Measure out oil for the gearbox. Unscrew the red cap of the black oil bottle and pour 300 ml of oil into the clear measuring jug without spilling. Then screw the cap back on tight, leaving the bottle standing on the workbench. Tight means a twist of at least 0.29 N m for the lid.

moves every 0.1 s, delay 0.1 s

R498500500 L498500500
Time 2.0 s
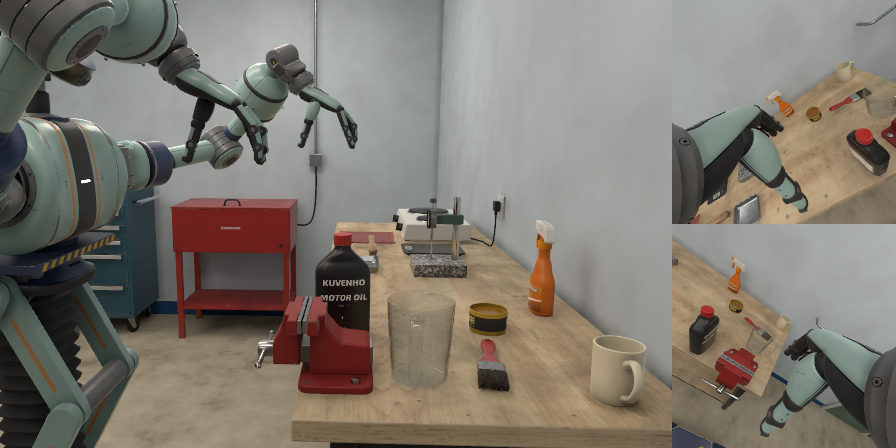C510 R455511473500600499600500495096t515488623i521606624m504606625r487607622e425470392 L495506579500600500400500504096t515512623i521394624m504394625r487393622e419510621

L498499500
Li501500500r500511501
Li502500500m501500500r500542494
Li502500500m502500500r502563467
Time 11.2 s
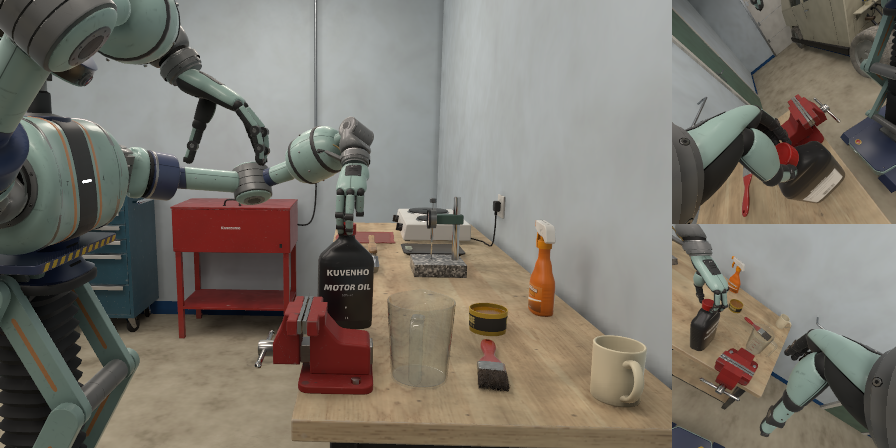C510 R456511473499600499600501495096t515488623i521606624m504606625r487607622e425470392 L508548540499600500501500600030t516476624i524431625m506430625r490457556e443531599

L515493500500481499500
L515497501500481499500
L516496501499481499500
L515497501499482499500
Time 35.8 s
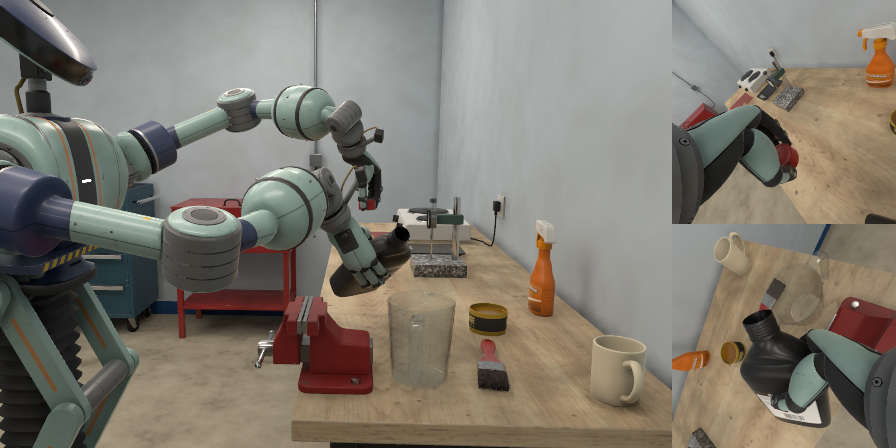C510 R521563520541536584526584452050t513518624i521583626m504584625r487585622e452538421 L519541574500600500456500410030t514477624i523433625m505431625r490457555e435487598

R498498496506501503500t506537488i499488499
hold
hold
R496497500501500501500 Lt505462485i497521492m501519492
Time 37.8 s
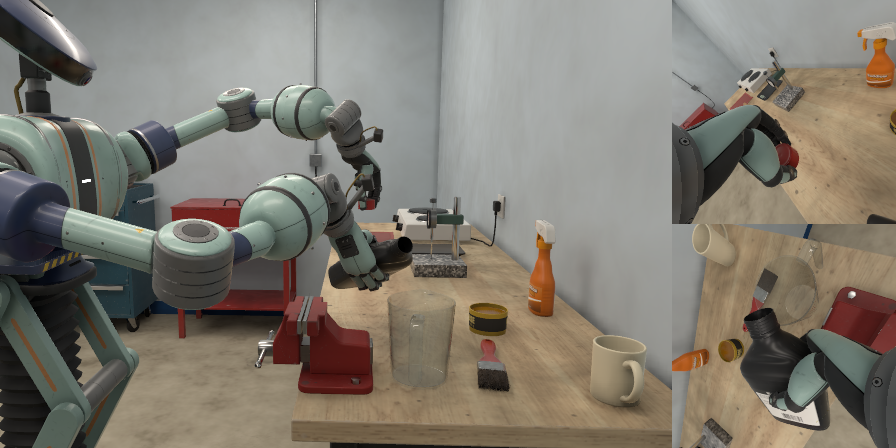C510 R520563518540528587519591463049t516519624i520584626m504584625r487584622e451541418 L519541574500600500456500410030t515477624i523433625m506431625r490457555e435486598

R499494497515500508500
R499494495515500508500
R499495495516499508500t503540485i500480497m501480496r501494499
R499496496512500506500
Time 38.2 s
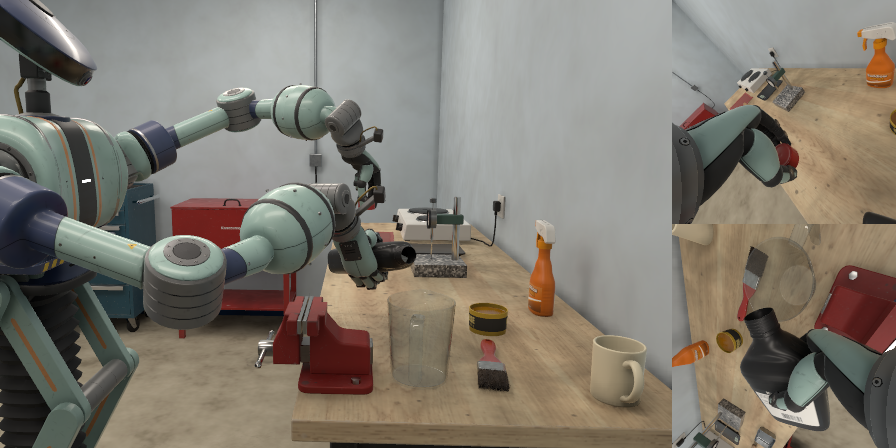C510 R521561517537513592508598483049t517519624i520584626m504584625r487584622e448547415 L519541573500600500456500410030t515477624i523433625m506431625r490457555e435486598

R498497498508500503500
R497496500
hold
hold
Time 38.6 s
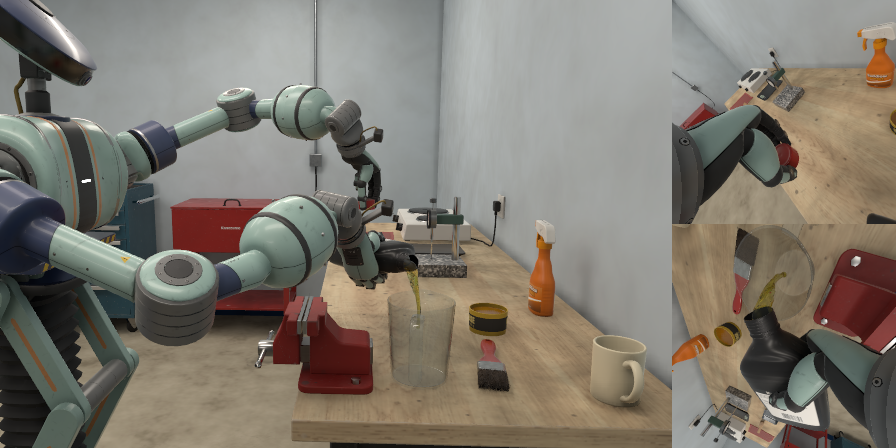C510 R521561516537505593504600493049t516519624i521583626m504583625r488584622e447549414 L519541573500600500456500410030t515477624i523433625m506431625r490457555e435486598

hold
hold
hold
hold
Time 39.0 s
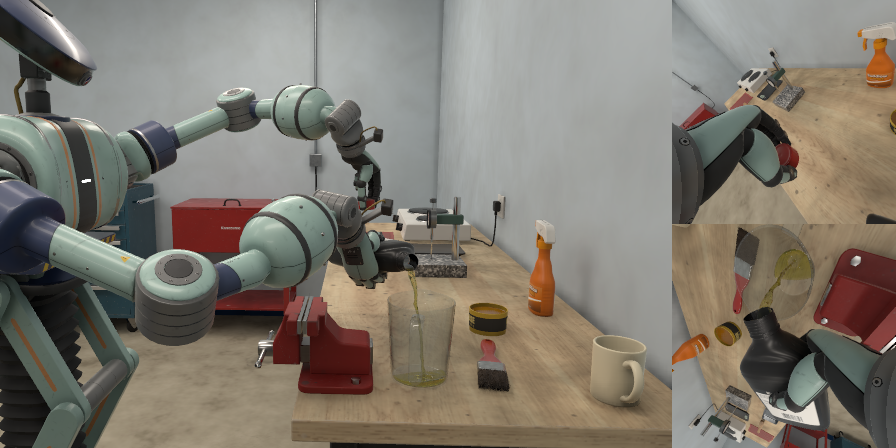C510 R521560517537505593504600492049t516519624i521583626m504584625r488584621e447549414 L519541573500600500456500410030t515477624i523433625m506431625r490457555e435486598

R498497499501500501500
hold
R497498500501500501500
R497498500
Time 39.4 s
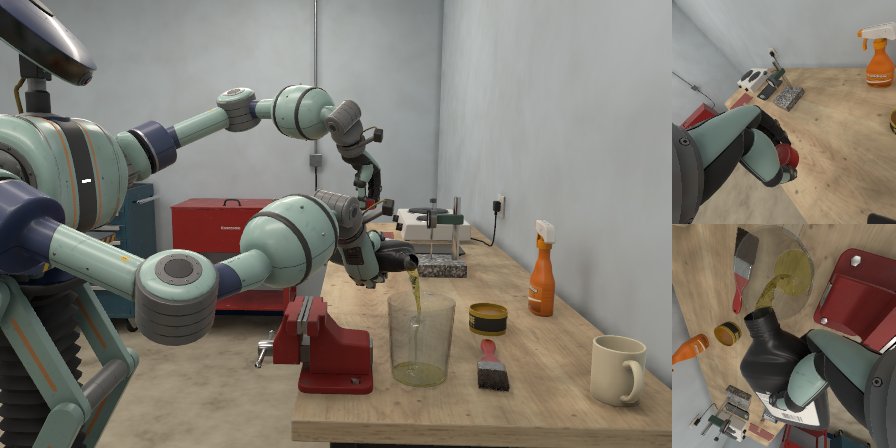C510 R522560516537505593503600493049t516519624i521583626m504584625r488584621e447549414 L519541573500600500456500410030t515477624i523433625m506431625r490457555e435486598

hold
R498497499501500500500
hold
hold
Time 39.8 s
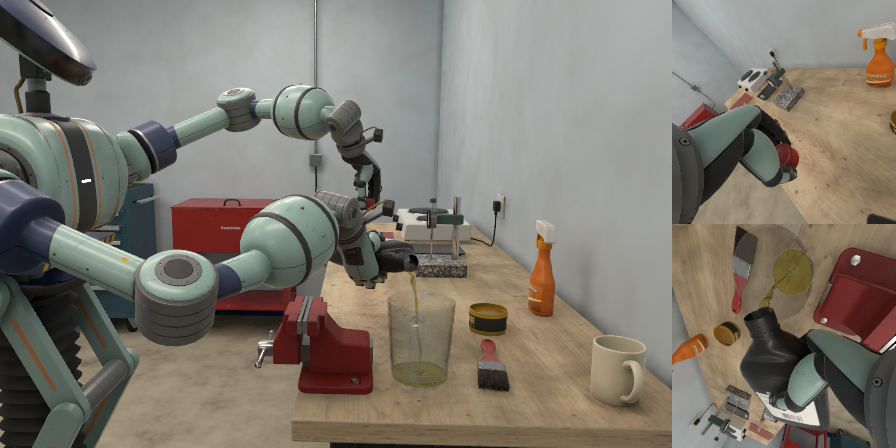C510 R522560516537505593503600494049t516519624i521583626m504584625r488584621e447549414 L519541573500600500456500410030t515477624i523433625m506431625r490457555e435486598

hold
hold
R497497500501500501500
hold
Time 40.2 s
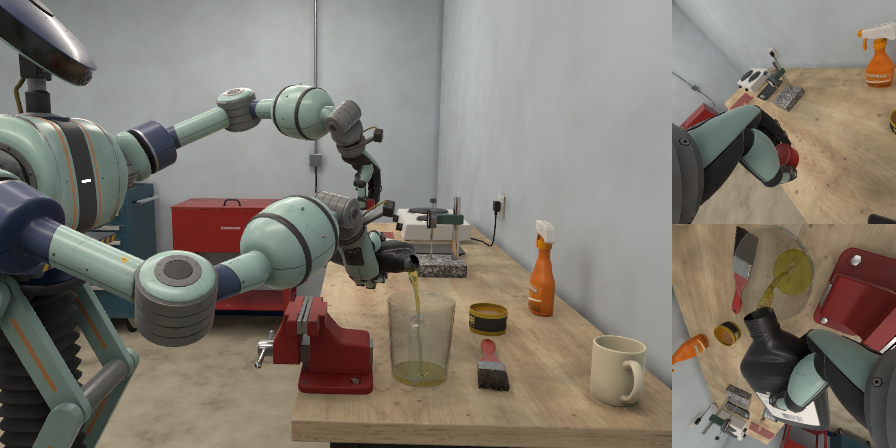C510 R522560516537505593503600494049t516519624i521583626m504584625r488584621e447549414 L519541573500600500456500410030t515477624i523433625m506431625r490457555e435486598

hold
R497498500501500500500
hold
hold
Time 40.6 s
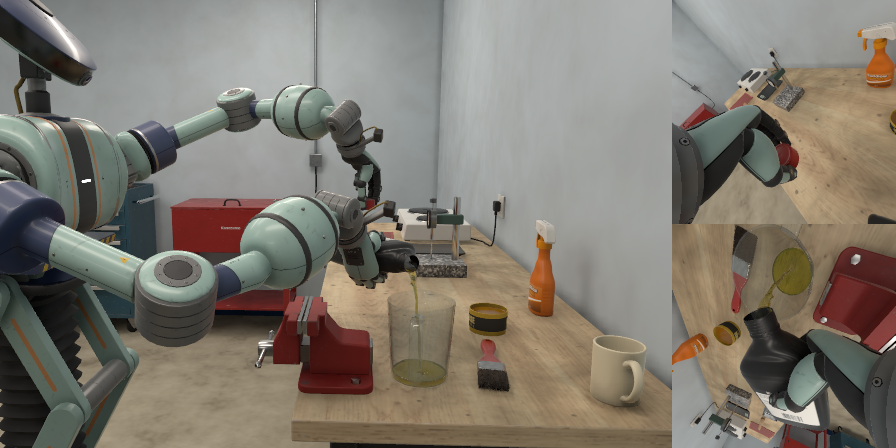C510 R522560516537504593502600495049t516519624i521583626m504584625r488584621e447550414 L519541573500600500456500410030t515477624i523433625m506431625r490457555e435486598

hold
hold
R497497499501500501500
R498497499502500501500
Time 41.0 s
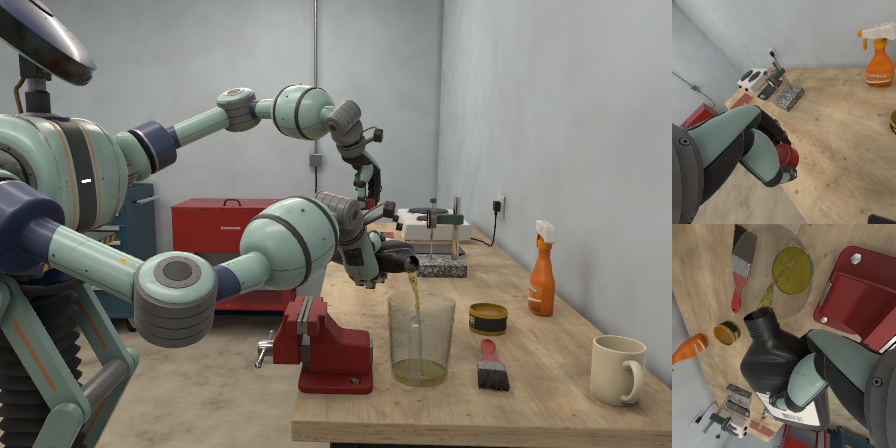C510 R522560516537504593502600495049t516519624i521583626m504583625r488584621e447550414 L519541573500600500456500410030t515477624i523433625m506431625r490457555e435486598

R498497499503500501500
R498498499503500501500
hold
hold
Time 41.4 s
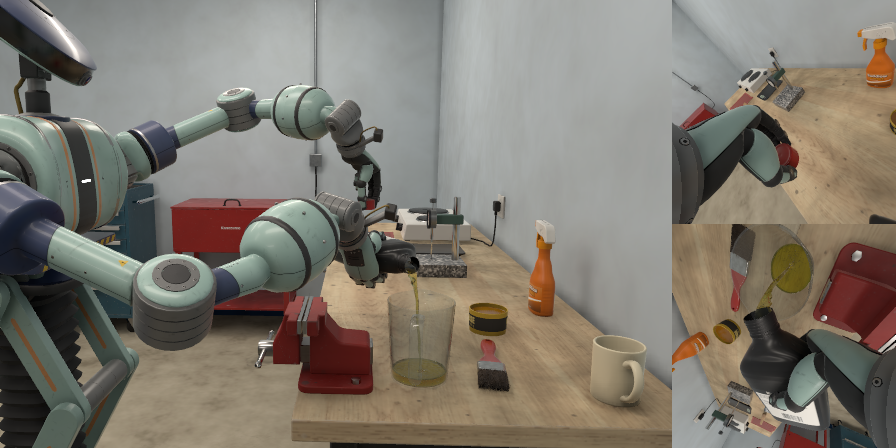C510 R522560516537501593501600498049t516519624i521583626m504583625r488584621e447551413 L519541573500600500456500410030t515477624i523433625m506431625r490457555e435486598

hold
hold
hold
hold
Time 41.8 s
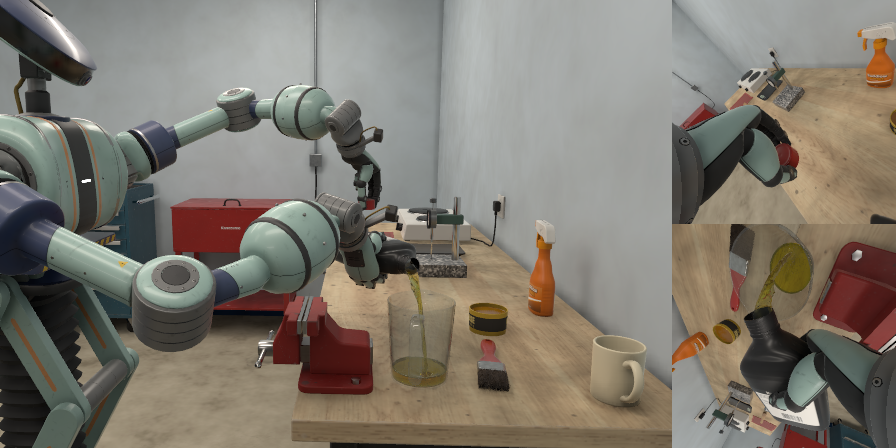C510 R522560516536501593501600499049t516519624i521583626m504583625r488584621e447551413 L519541573500600500456500410030t515477624i523433625m506431625r490457555e435486598

hold
R497497500501500501500
hold
hold
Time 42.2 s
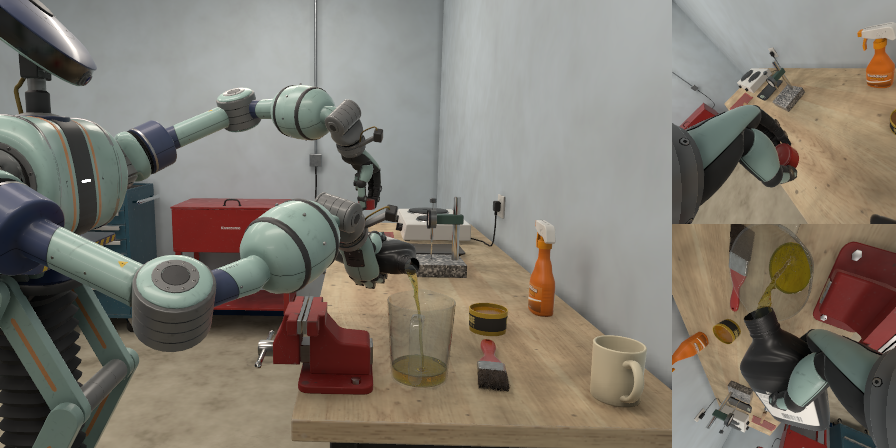C510 R522560516536501593500600499049t516519624i521583626m504583625r488584621e447551413 L519541573500600500456500410030t515477624i523433625m506431625r490457555e435486598

hold
hold
hold
hold
